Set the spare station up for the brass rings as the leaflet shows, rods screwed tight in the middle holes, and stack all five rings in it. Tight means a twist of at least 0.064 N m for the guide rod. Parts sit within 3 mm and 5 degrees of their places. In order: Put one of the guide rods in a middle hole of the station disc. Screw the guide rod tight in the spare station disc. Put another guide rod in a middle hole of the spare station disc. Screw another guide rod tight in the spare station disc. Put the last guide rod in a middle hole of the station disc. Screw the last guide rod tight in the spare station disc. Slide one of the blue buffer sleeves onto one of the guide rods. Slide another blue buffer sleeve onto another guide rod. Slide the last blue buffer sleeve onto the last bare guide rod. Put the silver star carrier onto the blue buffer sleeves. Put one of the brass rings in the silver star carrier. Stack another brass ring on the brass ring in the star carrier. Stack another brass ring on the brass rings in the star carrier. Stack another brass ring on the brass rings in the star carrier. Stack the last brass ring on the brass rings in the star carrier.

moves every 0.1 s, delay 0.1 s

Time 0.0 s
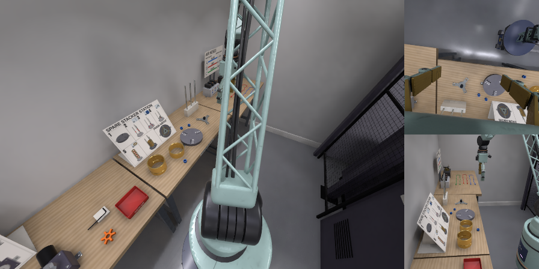C544 R539617464500600500445500416176e527464368

hold
R500498500
R500493500e500492500
R500485500e500484500
R500477500e500478500
R500473500e500476498
R500473500e500476498
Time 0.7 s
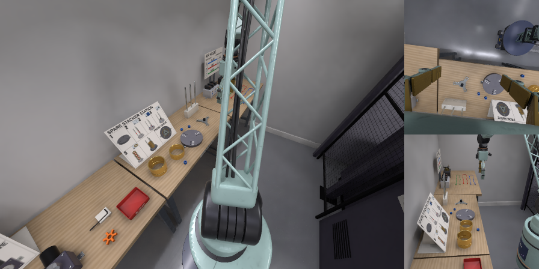C544 R539616464500600500445500416176e527464368

R500476500e500478499
R500479500e500479500
R500480500e500479501
R500479500e500478501
R500477500e500478500
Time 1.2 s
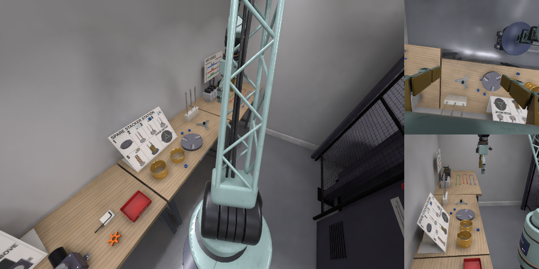C544 R539615464500600500445500416176e527464367

R500478500e500478500
R500479500e500478501
R500483500e500479503
R500489500e500485503
hold
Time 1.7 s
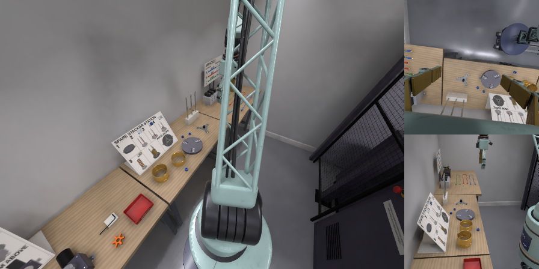C544 R539616464500600500445500416176e527463368

R500500500
hold
hold
hold
R492502506500496500500
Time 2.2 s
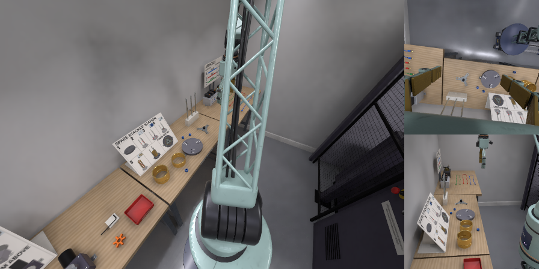C544 R539617464500600500445500416176e527464368

R482504513500491500494
R470508522500485500500
R463509527500482500460
R459510531500480500460
R456511532501479500460
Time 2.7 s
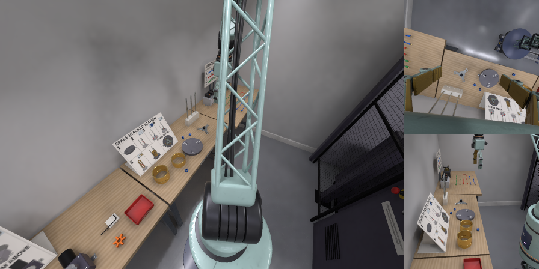C544 R529619472500600500462500408167e522468375

R456511532501478500460
R456510532501478501460
R457510533501479501460
R457511532502479501460
R457511532502478501460
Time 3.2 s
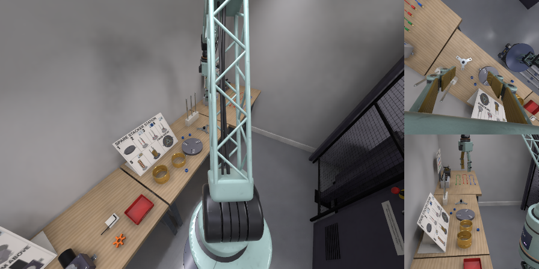C544 R507625488501600498499498400095e510480388

R457511532502478502460
R457511532501479502469
R457510532502479501500
R456511533502479501500
R457511531502479501500
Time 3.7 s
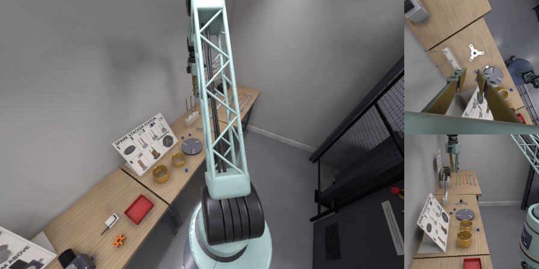C544 R484630505501600498537498407036e498493401

R463510528502481501500
R468508523502484502500
R478506517502489502500
R486504512502493501500
R491502507501496501500
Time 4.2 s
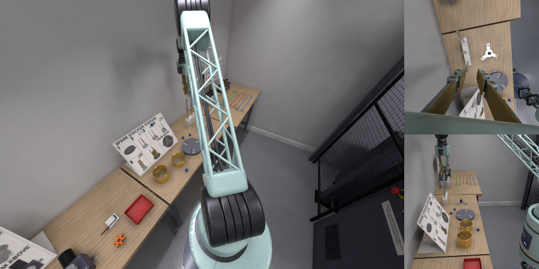C544 R467635517501600499564498423036e488508411

R495501505501497501500
R498500503
hold
hold
hold
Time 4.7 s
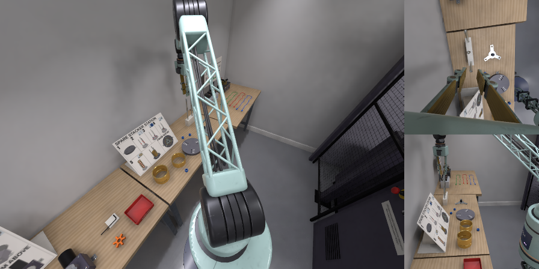C544 R464635520500600499567499426036e487510412

R499512500
R497524500500500500503
R496539500500500500503
R496547500500500500492
R498553500
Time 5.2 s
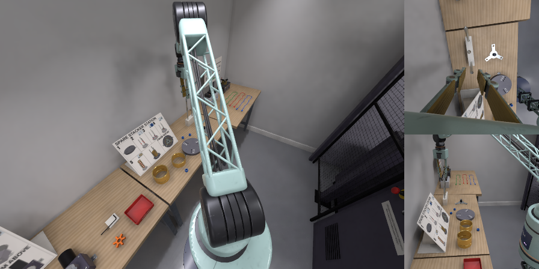C544 R463642520500600499567499426039e486514414

R499557500501500500486
R500555500
R501550500
R501540501
R501531500
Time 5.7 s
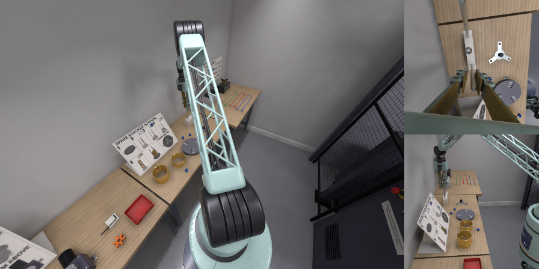C544 R462671520501600499567499426024e484527421

R500515499
R500505499501500501503
hold
R500499500501500500476
hold
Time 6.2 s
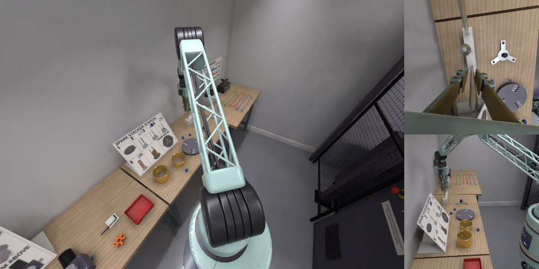C544 R462679520500600500567500426024e484530423

hold
hold
hold
hold
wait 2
R500489501
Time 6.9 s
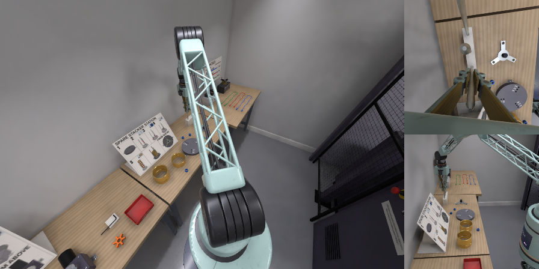C544 R462679520500600500567500426011e483530423

R500476500
R500461500
R500456500
R500460499
R501470497
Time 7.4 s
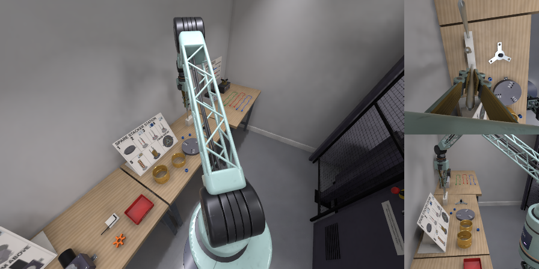C544 R462665520500600501567500426011e484523419

R502482487499498500500
R504491474499496500500
R506494460500494500500
R508494450500493500500
R509495445498491500500
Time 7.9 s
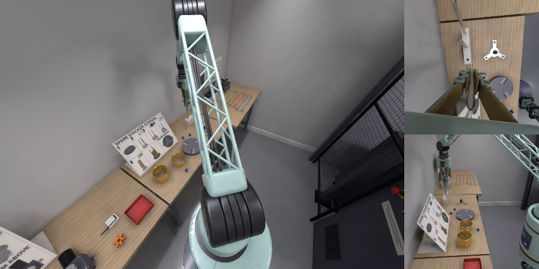C544 R464658508500600502572502431011e486510412

R509497445497491499500
R508498445496491499500
R508499445497491499500
R508500445497490499500
R509500445497489499500
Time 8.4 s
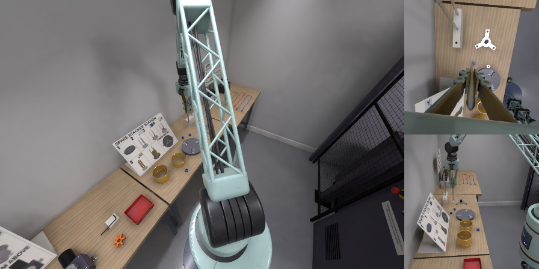C544 R469657479499600503582502443011e488491397

R509501445497488499500
R508502445497486499500
R508504445497483499500
R508506445497479499500
R508510447497477500500
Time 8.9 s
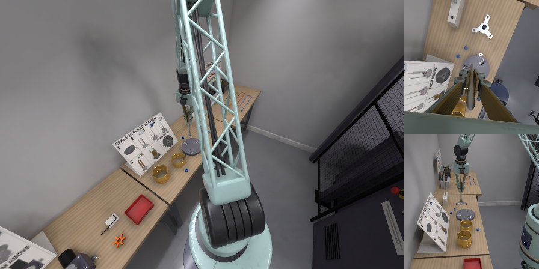C544 R473659451500600503594501466011e489478384

R508514449497477500500
R506519457497481499500
R504521467497486499500
R502520479498492499500
R502516489498496500500
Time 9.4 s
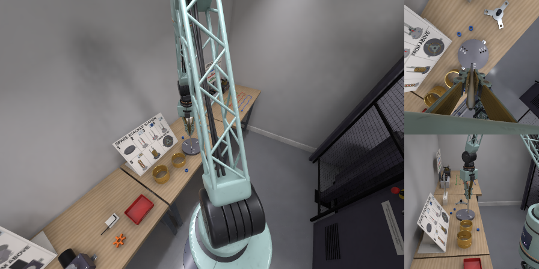C544 R476668429500600501600500499011e489475380

R501510496499498500500
R500506499
R500502500
hold
hold
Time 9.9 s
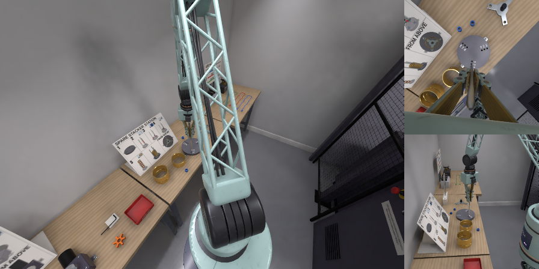C544 R476672427500600500600500501011e488478384

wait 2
R499500500
R498502500
R498504500
R499505500
R500505500
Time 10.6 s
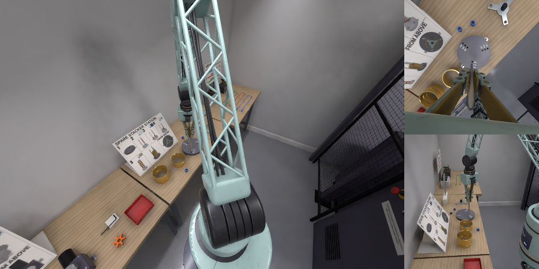C544 R476673427500600500600500501011e487479384

R500505500
R500506500
R500506500
R500505500
R500505500
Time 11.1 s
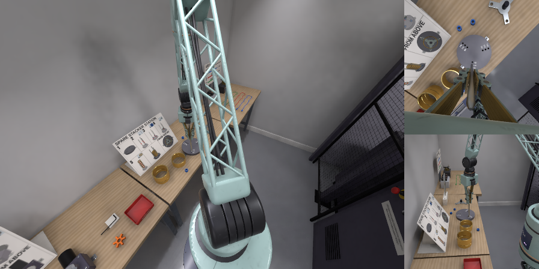C544 R476677427500600500600500501011e487481387

R500504500
R499499501
hold
hold
hold
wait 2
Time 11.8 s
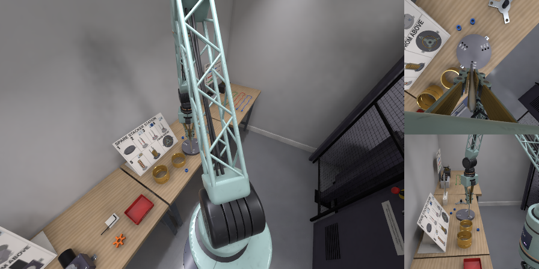C544 R476677427500600500600500501011e486482387

R499499501500517500500
R499500501500534500500
R499500501500542500500
R499500501501542500500
R499500501501543500500
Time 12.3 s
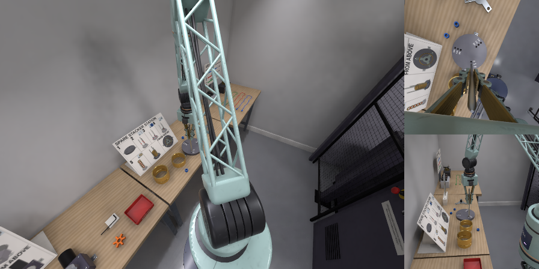C544 R476677427500600500590500457011e486482388

R500501501501543500500
R500501501500543501500
R500501501500543501500
R500501501500543500500
R500501501500543500500
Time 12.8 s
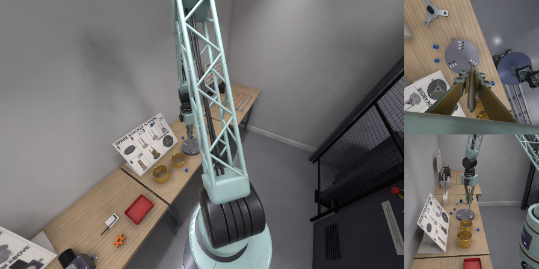C544 R476677427500600500535500406011e486482388

R500501501500543500500
R500501501500543500500
R500501501500543500500
R501501501500543500500
R501501500500543500500
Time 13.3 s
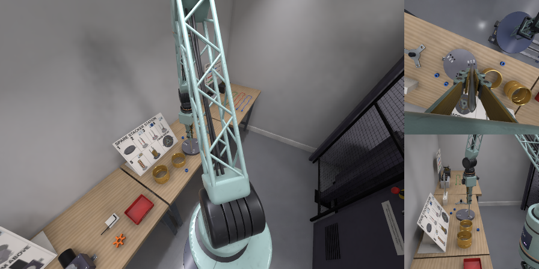C544 R476677427500600500461500408011e486482388

R501501500500543500500
R501501500500543500500
R500501500500543500500
R500501500500543500500
R500501499500543500500
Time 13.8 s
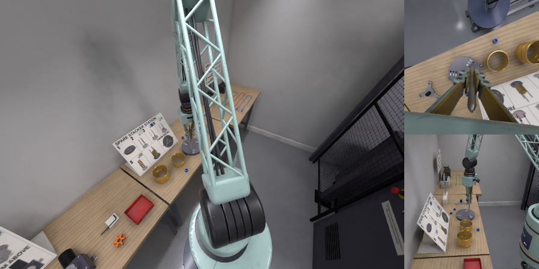C544 R476677427500600500411500454011e487482388

R501501499500543500500
R500501499500543500500
R500501499500543500500
R500501499500543500500
R500501499500543500500
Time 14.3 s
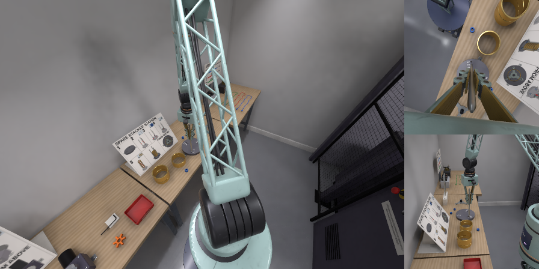C544 R476677427500600501407500536011e486482387

R500501499500543501500
R499501499500543501500
R499501499499543501500
R499501499499542500500
R499501499500542500500
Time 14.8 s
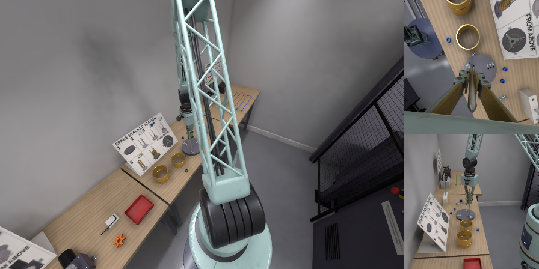C544 R476677427500600500459500591011e486482387

R499501499500543500500
R499501500500543501500
R499501500500543501500
R498501500500542501500
R498500500500542500500
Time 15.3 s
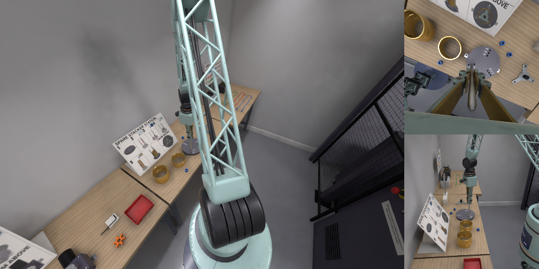C544 R476677427500600500533500594011e486482388

R498500500500543500500
R498500500500543501500
R498500501500537501500
R499500501500521501500
hold
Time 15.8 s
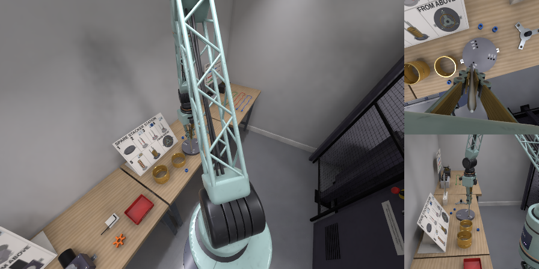C544 R476677427500600500586500551011e486482388

hold
R500499500500500500500
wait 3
R500499500500500500514
R500500500500500500508
hold
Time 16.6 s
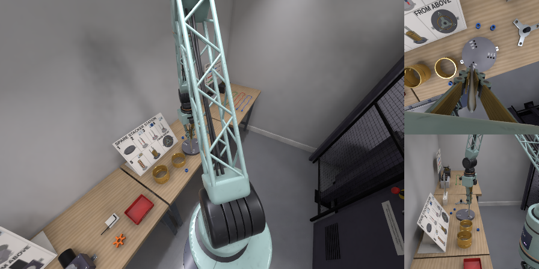C544 R476677427500600500587500549011e486482388

hold
hold
R500500500500490500500
R499501500500476500500
R499501500500467500500
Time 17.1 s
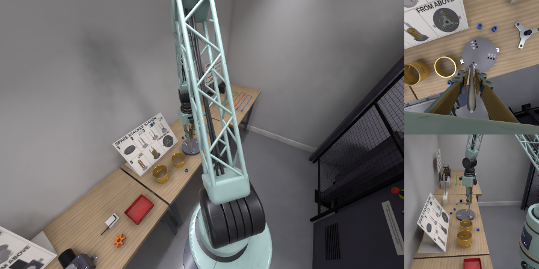C544 R476677427500600500585500553019e486482388

R499501501500463500500
R500500501500461500500
R500500500500459500500
R500500500500457500500
R501500500500457500500
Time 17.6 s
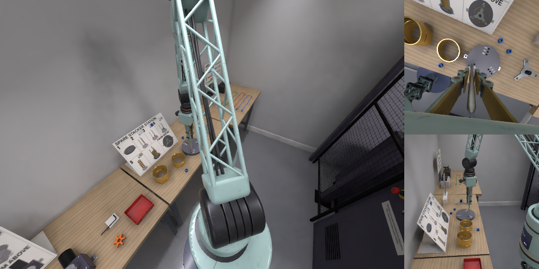C544 R476678427500600500527500596019e486482388

R501500500500457500500
R501500500500458500500
R500500500500458500500
R500500500500457500500
R500500499500457500500
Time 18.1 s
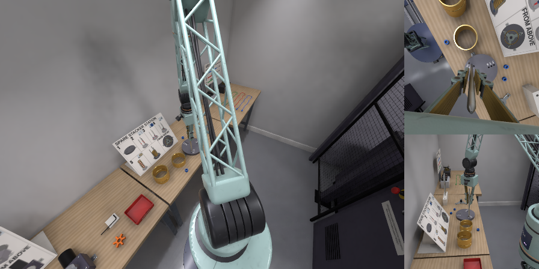C544 R476678427500600500452500588019e486482388

R500500500500457500500
R500500500500458500500
R500500500500458500500
R500500500500458500500
R500500500500457500500
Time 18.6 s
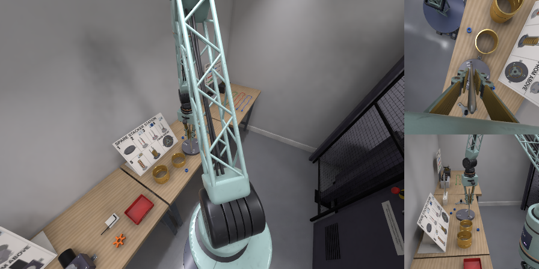C544 R476678427500600500405500530019e486482388

R500500500500457500500
R500500500500457500500
R500500500500458500500
R500500500500458500500
R500500500500458500500
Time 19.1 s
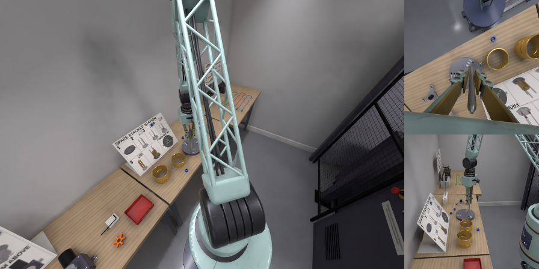C544 R476678427500600500411500455019e487482388

R500500500500457500500
R500500500500457500500
R500500500500457500500
R500500500501458500500
R500500500501458500500
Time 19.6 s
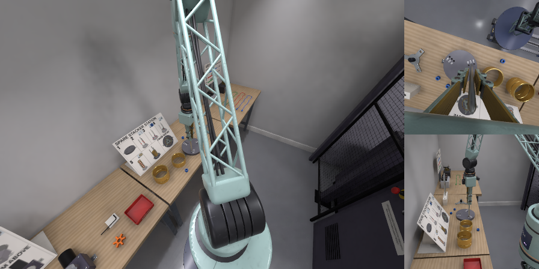C544 R476678427499600500467500406019e487482388

R500500500500457500500
R500500500500457499500
R501500500500458499500
R500500500500458500500
R500500500500458500500
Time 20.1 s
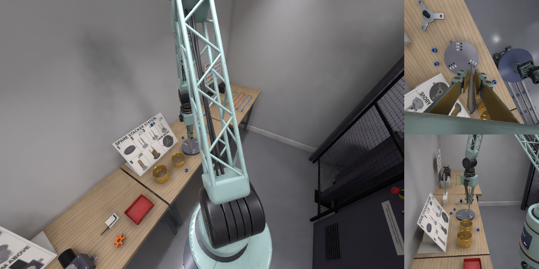C544 R476678427500600500542500409019e486482388

R500500500500458500500
R500500500500458500500
R500500500500457500500
R500500500500457500500
R500500500500458500500
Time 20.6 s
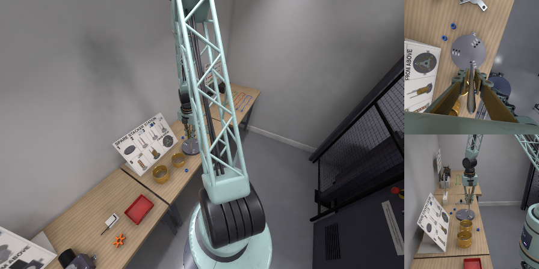C544 R476678427500600500593500464019e486482388

R500500500500465500500
R500500500500481500500
hold
hold
hold
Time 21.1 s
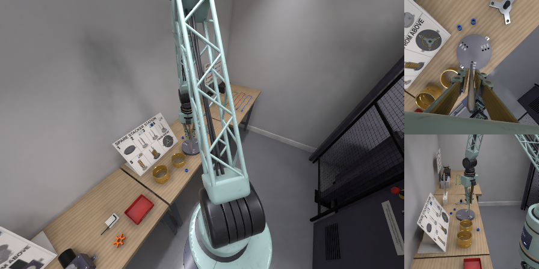C544 R476678427500600500600500503019e486482388

R500500500500500500481
R500500500
hold
hold
hold
hold
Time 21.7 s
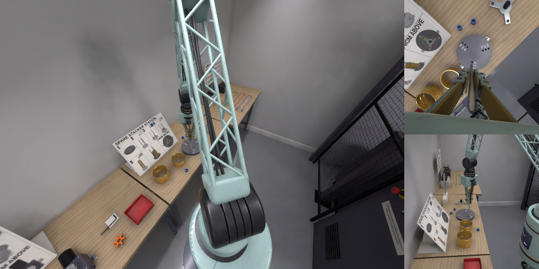C544 R476678427500600500600500503011e486482388

R500500500500508500500
R500500500500524500500
R500500500500537500500
R500500500500542500500
R500500500500543500500
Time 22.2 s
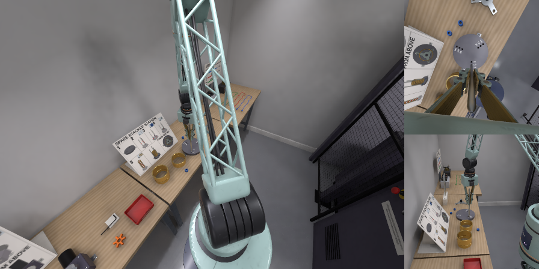C544 R476678427500600500594500466011e486482388

R500500500500543500500
R500500500500543500500
R500500500500542500500
R501500500500542500500
R501500500500542500500
